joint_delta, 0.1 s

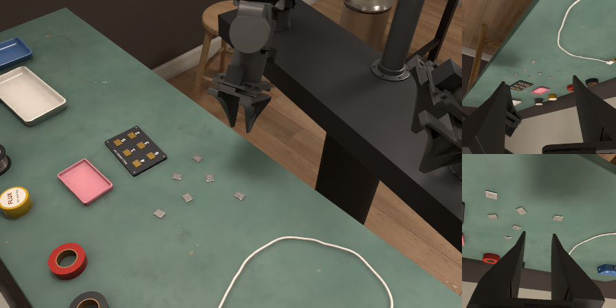R joints 47 25 89 37 99 15, 382 27 99, 43 25 -87, -50 86 0, 30. L joints -17 -32 120 72 60 -50, 247 300 201, 44 -39 -81, 62 78 -4, 75. Camera 722 545 667, -36 -59 -72, -85 53 -1

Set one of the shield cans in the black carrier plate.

R512596390514516530500
